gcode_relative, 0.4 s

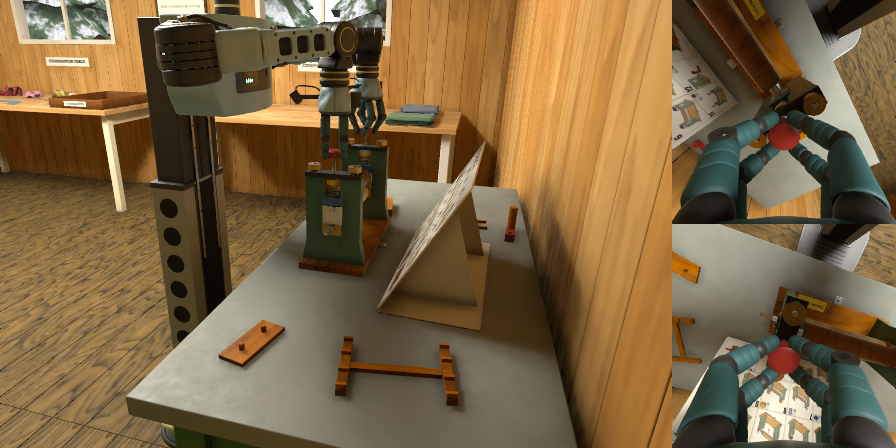R 393 -196 270, 0 0 -100, -30 95 0, 8, tips 19 -12 130, 19 12 130, -19 12 130, -19 -12 130. L 389 104 269, 0 0 -100, -83 56 0, 7, tips 20 10 130, 19 -13 130, -19 -12 130, -19 12 130. Base. Camera 681 -1135 481, -27 89 -36, 96 29 1

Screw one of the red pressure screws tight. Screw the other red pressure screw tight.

T1 G91 G1 X0.0 Y0.0 Z0.6 A0.4 B-0.1 C-19.9 S0.0
T2 G91 G1 X0.3 Y0.4 Z-0.3 A-0.1 B0.0 C-20.2 S0.0
